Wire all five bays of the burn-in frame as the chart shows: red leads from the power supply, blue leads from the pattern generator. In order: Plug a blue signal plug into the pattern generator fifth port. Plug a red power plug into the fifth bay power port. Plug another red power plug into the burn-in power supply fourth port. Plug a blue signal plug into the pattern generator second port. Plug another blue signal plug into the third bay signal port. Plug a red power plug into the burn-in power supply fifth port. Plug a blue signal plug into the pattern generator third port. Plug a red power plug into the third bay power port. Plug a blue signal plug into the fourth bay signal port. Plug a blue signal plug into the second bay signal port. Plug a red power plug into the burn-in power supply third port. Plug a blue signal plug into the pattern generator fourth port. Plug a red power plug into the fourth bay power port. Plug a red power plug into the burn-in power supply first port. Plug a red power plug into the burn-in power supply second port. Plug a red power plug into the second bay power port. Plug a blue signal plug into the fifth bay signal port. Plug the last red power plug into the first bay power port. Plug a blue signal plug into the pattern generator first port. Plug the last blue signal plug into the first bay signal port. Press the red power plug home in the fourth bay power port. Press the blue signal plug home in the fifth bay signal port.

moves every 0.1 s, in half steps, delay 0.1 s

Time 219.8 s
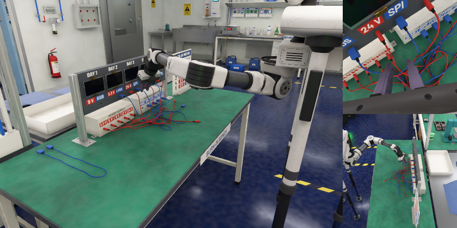C522 R466598572470587540581501559026e524549469

R565500605500528500500e478504564
R565500605500530498500e480506566
R565504605500530498500e481510570
R565506605502528500500e483512572
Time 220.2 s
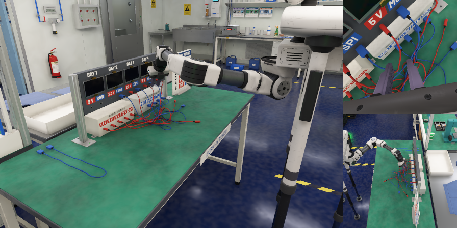C522 R479598593480587545591500541026e520550482

R567512605502526500500e487510575
R566518603500524500500e490510577
R562528599500520500500e492516582
R560538596500514500500e494522580
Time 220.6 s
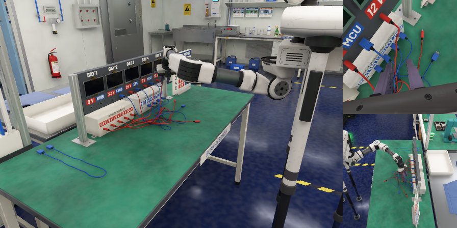C522 R492601614487587548597500526026e518552498

R559548594500512500500e498526580
R555554592502512500500e502526583
R546570584502516500500
R535584571500518500500
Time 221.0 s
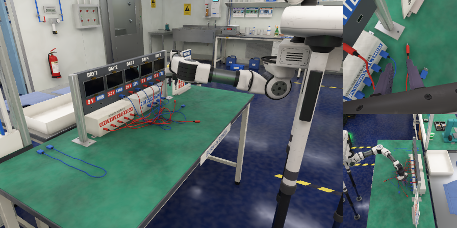C522 R502612632492587549599500516026e518558514

R522594553500520500500
R507594537500520502500e505560539
R499576524502514502500e505542527
R500554516
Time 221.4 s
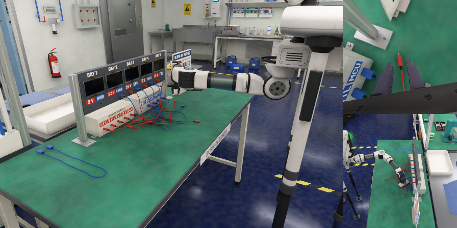C522 R505630641498587549600500503026e519570523

R499526508
hold
hold
hold
R496514503
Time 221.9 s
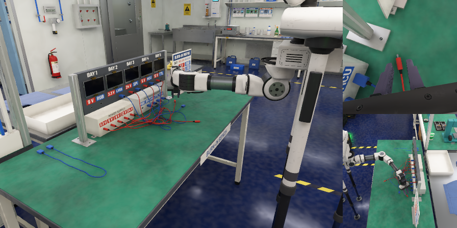C522 R505634642498587550600500503026e520572524

R493528507500502498500
R493534507
R495530505
R498526502
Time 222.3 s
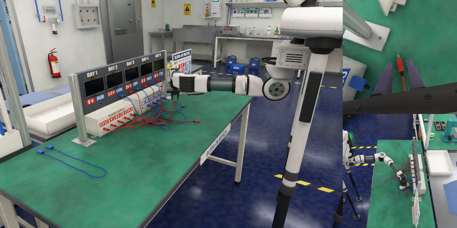C522 R504639643500587550600499502026e520576526

R500522502
R500514502
hold
hold
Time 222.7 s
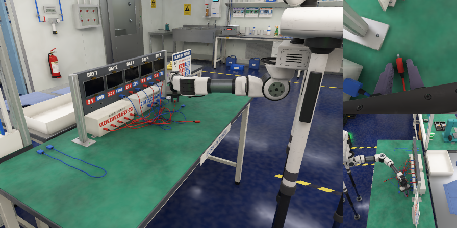C522 R504642643499587550600500502026e521578526

R500500500500500500474
hold
hold
hold
hold
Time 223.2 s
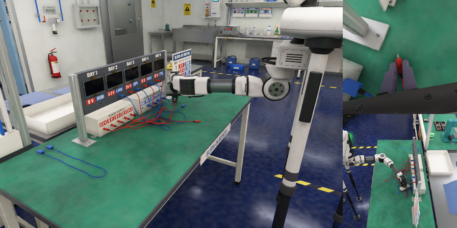C522 R504642643499587550600500502011e520578526

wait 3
R500484496500498500500
R499464492500496500500e495470491
R498430484500492500500
R499406476500490500500
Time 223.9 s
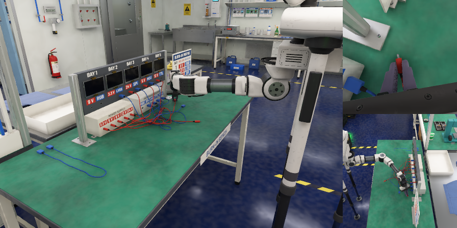C522 R504638642498587550600500504011e520573524

R501390472500488500500e492436465
R500388470498488500500e496432465
R493392461498486500500e499432462
R483402445500484500500e498438449
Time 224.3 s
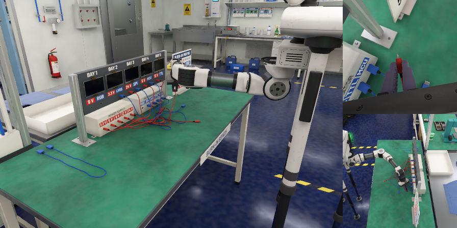C522 R504616637494587550599500513011e518560517

R469426426500480500500e499448431
R455450410500478500500e498464419
R446478401500476498500e499480413
R440492398500476498500e503484412
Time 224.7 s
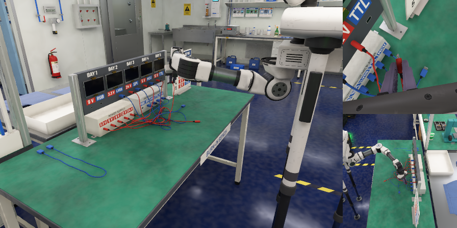C522 R497603621486586548596500527011e518552501

R441500396500478500500e507488412
R441502396498478500500e511492415
R441502396498478500500e512496421
R439500396498478500500e516498423
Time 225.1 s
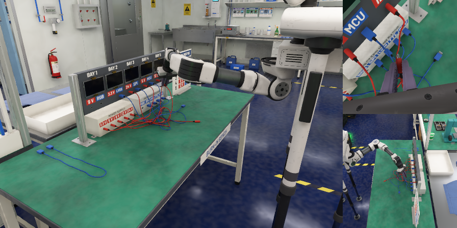C522 R485602600479586546591500542011e520550484

R439500394500478500500e517500426
R441500394500478500500e521498428
R441500396500478500500e522496434
R441502396500478500500e524498438
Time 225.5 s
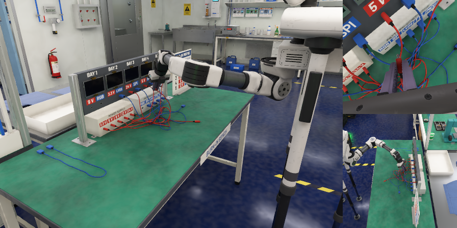C522 R475602582473586543584500554011e523550473

R439502394500476500500e523500442
R441500394498476500500e525502445
R441500394498476500500e524502451
R440500398500478500500e521504458
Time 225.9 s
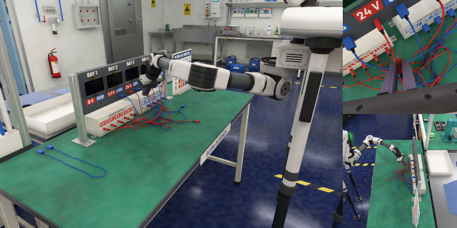C522 R461602558466587537574500568011e529550459

R431502407500476500500e516506470
R423504424500474500500e503506492
R414506459500472500500e485504526
R412508495500474500500e471504553
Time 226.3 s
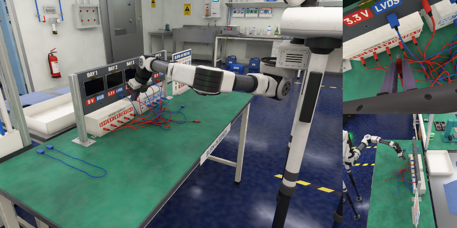C522 R447603541461587531561500579011e530551457

R427506517500482502500
R447504520500488502500
R466500516
R476498515
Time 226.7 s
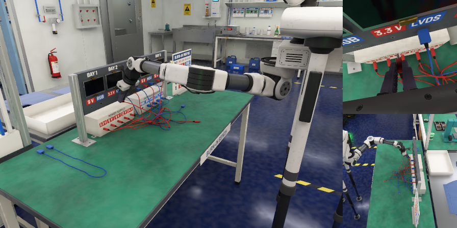C522 R434604543457587526551500586011e524553467

R487500510
hold
hold
hold
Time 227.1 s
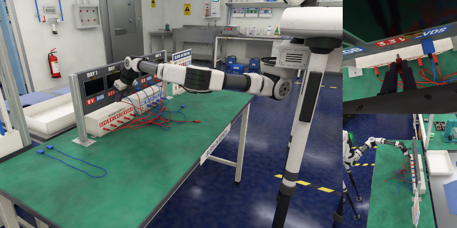C522 R432604545457586526551500586011e524554469

R496498501498498500500
R489498505
R485498508498498500500
R487500508
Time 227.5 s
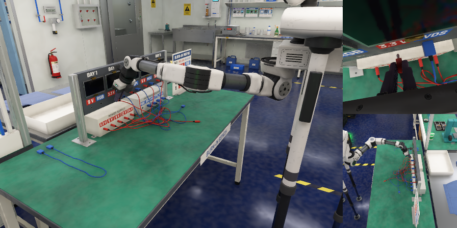C522 R430604545457587524550501587011e523554471

R487500506
R487500508
R487500508
R485500508
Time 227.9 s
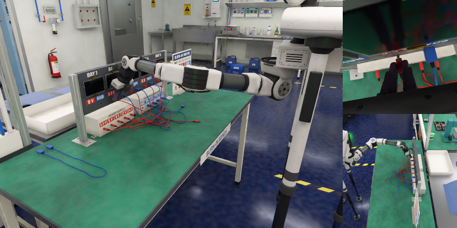C522 R428604547457587524550501587011e521554474

R483500510
R480502512
R480502512
R483502510
